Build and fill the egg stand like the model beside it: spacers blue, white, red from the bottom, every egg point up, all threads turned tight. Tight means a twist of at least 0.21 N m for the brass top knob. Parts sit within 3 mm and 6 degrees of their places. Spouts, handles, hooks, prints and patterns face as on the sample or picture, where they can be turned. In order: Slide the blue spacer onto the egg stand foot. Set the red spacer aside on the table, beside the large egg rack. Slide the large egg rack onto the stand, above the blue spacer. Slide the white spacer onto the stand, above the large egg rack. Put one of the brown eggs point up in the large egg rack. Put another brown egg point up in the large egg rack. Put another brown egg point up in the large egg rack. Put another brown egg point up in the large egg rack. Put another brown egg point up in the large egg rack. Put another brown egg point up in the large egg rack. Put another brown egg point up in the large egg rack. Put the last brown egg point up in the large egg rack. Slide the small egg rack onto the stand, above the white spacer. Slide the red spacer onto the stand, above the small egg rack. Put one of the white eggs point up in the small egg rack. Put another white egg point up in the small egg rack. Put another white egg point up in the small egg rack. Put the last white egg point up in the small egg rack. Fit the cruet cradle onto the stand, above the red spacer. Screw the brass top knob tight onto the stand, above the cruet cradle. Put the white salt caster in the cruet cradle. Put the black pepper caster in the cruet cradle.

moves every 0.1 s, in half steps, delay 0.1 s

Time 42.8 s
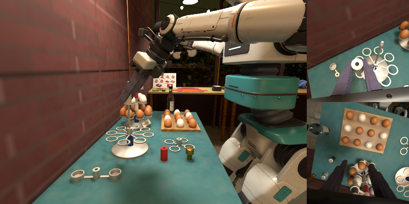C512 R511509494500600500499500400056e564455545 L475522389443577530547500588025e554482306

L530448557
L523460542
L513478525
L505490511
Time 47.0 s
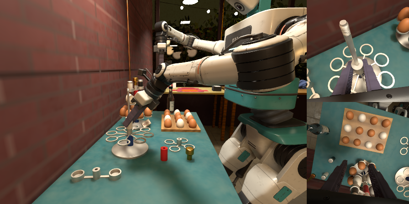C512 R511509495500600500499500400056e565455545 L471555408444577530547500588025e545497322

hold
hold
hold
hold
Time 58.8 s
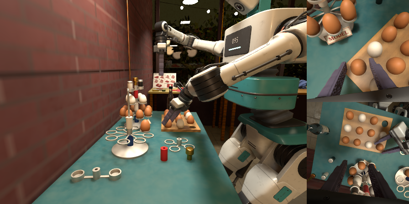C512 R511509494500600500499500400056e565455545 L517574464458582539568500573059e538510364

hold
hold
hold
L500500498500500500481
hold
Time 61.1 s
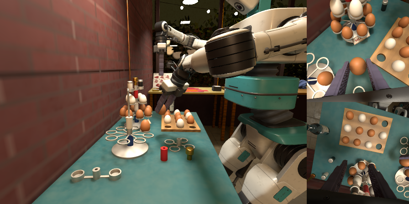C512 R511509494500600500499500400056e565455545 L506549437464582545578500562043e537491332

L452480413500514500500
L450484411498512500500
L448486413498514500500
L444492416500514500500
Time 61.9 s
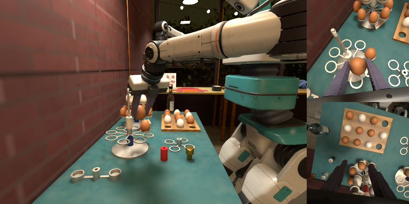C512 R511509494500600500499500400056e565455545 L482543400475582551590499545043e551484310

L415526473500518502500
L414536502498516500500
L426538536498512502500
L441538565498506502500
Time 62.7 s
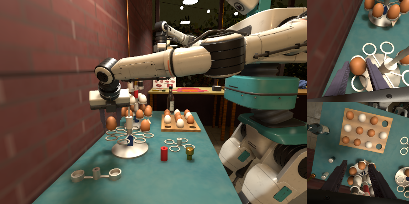C512 R511509495500600500499500400056e565455545 L454556408484582555596499529043e534492342

L497508508
hold
hold
hold
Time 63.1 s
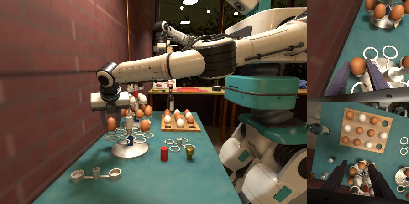C512 R511509494500600500499500400056e565455545 L453558411484582555596500529043e533493346

L498508500
L498516498
L500520500
L500518500
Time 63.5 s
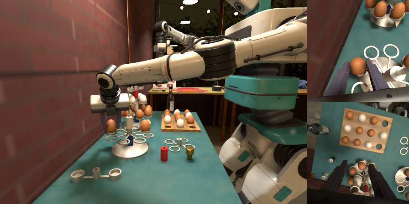C512 R511509495500600500499500400056e565455545 L453560411483582555596500529043e533494346

L500512500
hold
hold
L500500500500500500513
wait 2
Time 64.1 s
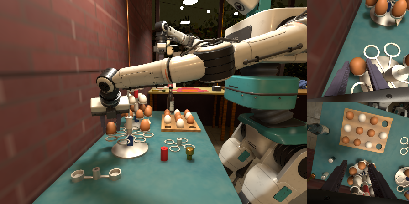C512 R511509494500600500499500400056e565455545 L453562411483582555596500529043e533495347

hold
hold
hold
L500488500
L500474498
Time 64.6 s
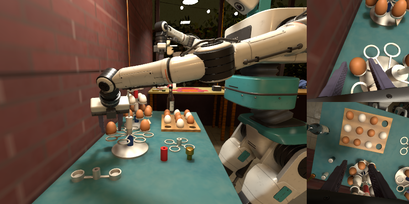C512 R511509495500600500499500400056e565455545 L453562411483582555596500529056e533495347

L501458488
L505448475
L514446448498500498500
L530454426496500498500
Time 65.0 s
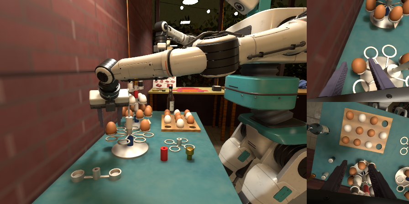C512 R511509495500600500499500400056e565455545 L453554408483582555596500529056e534491342

L552462426496500498500e534472406
L574470443496502496500
L590480476494504497500
L600492509494504497500
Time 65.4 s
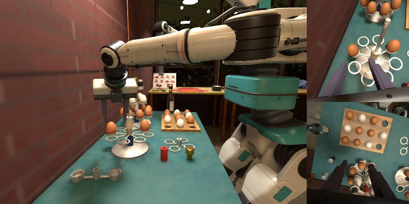C512 R511509494500600500499500400056e565455545 L464545394484584552596500529056e541485323

L599502535496506498500
L592508550498506498500
L587512561498506496500
L584512565496506496500
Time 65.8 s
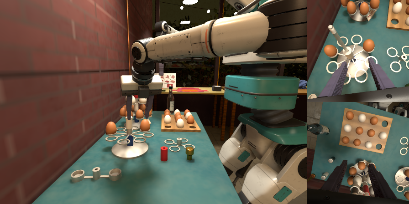C512 R511509494500600500499500400056e565455545 L485545399486586549597501526056e548484313

L578514570498506498500
L576514572498506498500
L575516574498508498500
L571516575498506498500e472502539
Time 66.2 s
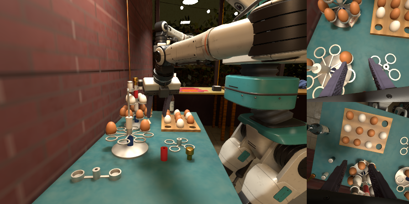C512 R511509494500600500499500400056e565455545 L503548414489587547598500522056e545484316

L569518577498506498500e469502548
L567518579498506500500
L567518579498506500500
L565518579500506500500
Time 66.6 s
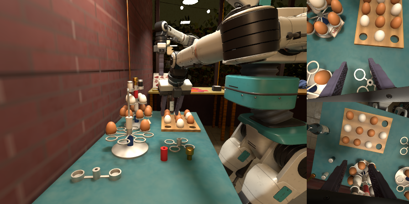C512 R511509494500600500499500400056e564455545 L518552431492588546598500518056e539486327

L565518581500506498500
L563518582498506498500
L561518582498506500500
L562520584498506500500
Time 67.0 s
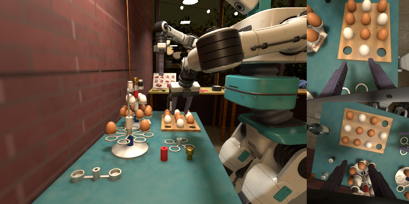C512 R511509494500600500499500400056e564455545 L533556449494589545599500513056e533490344

L560520584498506500500e492514595
L557520582500508500500
L553518577498508500500
L546516567498506500500
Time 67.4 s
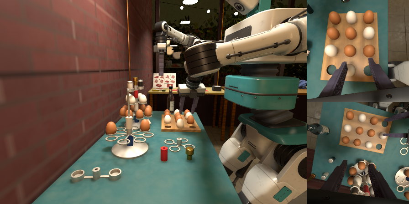C512 R511509495500600500499500400056e564455545 L546560468497590544600500508056e531494365

L534512549498506500500
L519506528
L509502513500502500500
hold
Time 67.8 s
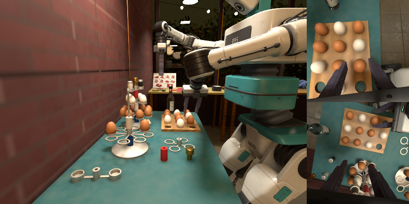C512 R511509495500600500499500400056e564455545 L554563479498591542600500504056e534496379

hold
hold
L498514498
L498530498
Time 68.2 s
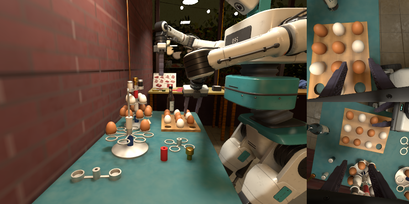C512 R511509494500600500499500400056e565455545 L554563480498591542600500503056e534496379

L498548498
L498556500
L500550500
L502534500
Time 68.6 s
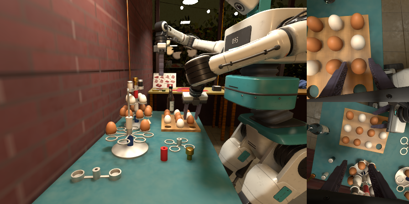C512 R511509494500600500499500400056e565455545 L554574479498591542600500503056e535501379

L500518500
hold
hold
hold
L500500500500500500484
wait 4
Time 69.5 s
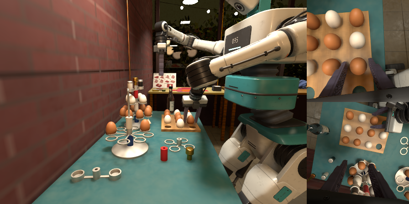C512 R511509495500600500499500400056e565455545 L554577479498591542600500503056e536503379

hold
L498500500500500500500
hold
hold
hold
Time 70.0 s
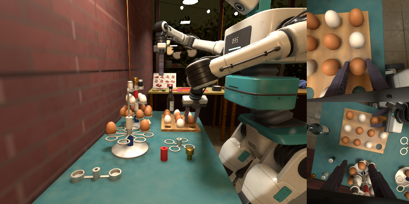C512 R511509494500600500499500400056e565455545 L554577479499591542600500503043e536503379

L500486500
L498470498
L492450487
L485434472500498500500
